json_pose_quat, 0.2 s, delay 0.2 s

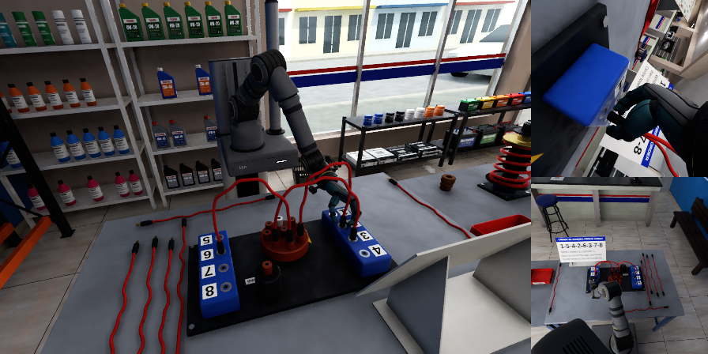R 560 171 75, 77 -45 -46, 48 88 -5, 27, tips 9 19 104, 17 58 104, 5 60 105. Base. Camera 1054 -150 531, -86 19 -48, 24 97 -5
{"arm": {"position": [0.560, 0.171, 0.075], "rotation": [0.497, 0.201, 0.831, -0.148], "gripper": 0.027, "thumb": [0.009, 0.019, 0.104], "index": [0.017, 0.058, 0.104], "middle": [0.005, 0.060, 0.105]}, "base": [0.000, 0.000, 0.000]}

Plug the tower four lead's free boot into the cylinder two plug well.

{"arm": {"position": [0.543, 0.181, 0.090], "rotation": [0.496, 0.200, 0.831, -0.149], "gripper": 0.032, "thumb": [0.013, 0.019, 0.104], "index": [0.018, 0.068, 0.105], "middle": [0.004, 0.060, 0.105]}}
